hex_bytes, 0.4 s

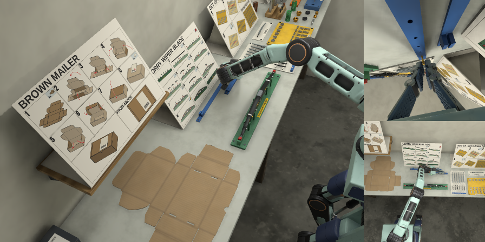R 217 1032 1311, 33 50 80, -92 0 38, 7. Base. Camera 1926, -5 73 68, 100 7 0

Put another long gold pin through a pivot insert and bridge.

7287BB76181E859878FFF800800800
